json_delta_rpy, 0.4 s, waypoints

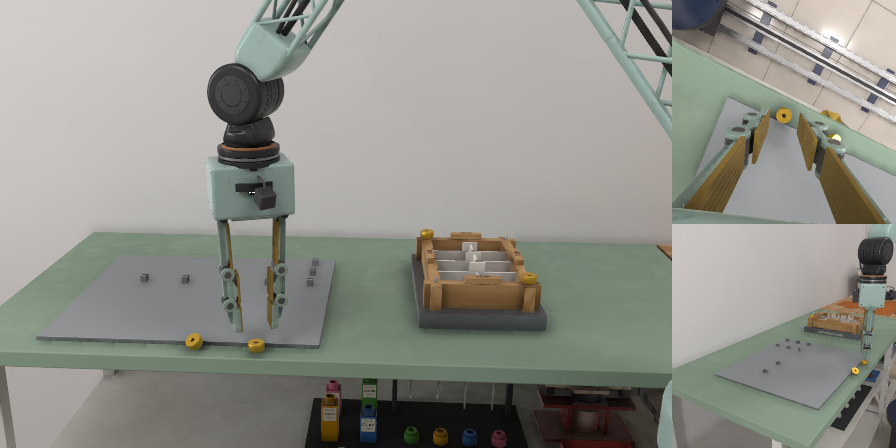R 692 225 67, 1 -1 -100, 57 82 -1, 42. Base. Camera -93 950 530, 62 -73 -29, -76 -65 0

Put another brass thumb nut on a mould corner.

{"arm": {"position": {"x": -5.6, "y": 6.2, "z": -11.4}, "rotation": {"roll": -5.6, "pitch": -6.6, "yaw": -11.4}}}
